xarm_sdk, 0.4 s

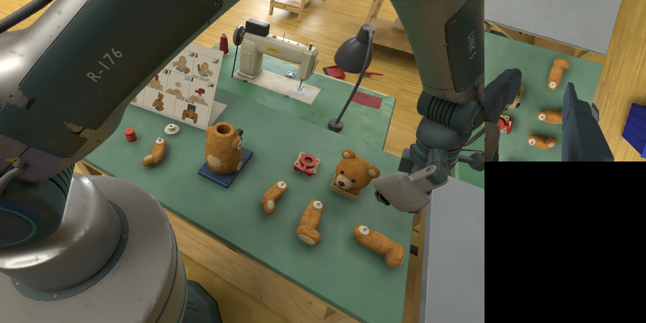R 252 -620 1107, -9 -24 -97, -93 37 0, 71. Base. Camera -94 -281 1551, 65 6 -75, 17 -98 6
arm.set_servo_cartesian([251.8, -619.8, 1106.7, -179.9, -15.1, -111.5])
arm.set_gripper_position(667)
base.move(0.0, 0.0, 0.0)

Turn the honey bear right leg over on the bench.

arm.set_servo_cartesian([251.3, -619.2, 1061.9, -179.9, -15.2, -111.5])
base.move(0.1, -0.2, 0.0)
